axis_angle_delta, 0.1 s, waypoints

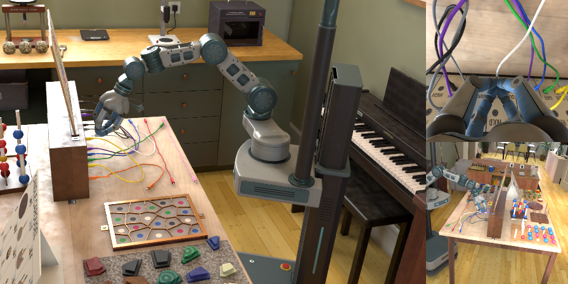R 677 85 92, 40 25 -88, 16 93 34, 2, tips 0 -12 158, 11 0 159, 0 9 157, -8 0 157. Base. Camera 37 1670 925, 12 -88 -45, -98 -17 7

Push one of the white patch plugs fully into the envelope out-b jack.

position: 1.9 1.0 -0.7; rotation: -0.02 -0.54 0.84 0.9; gripper: 0.0; thumb: 0.0 2.6 -1.7; index: -3.7 0.0 -2.8; middle: 0.0 -3.3 -2.5; ring: 3.4 0.0 -2.7
base: 0.0 0.0 0.0
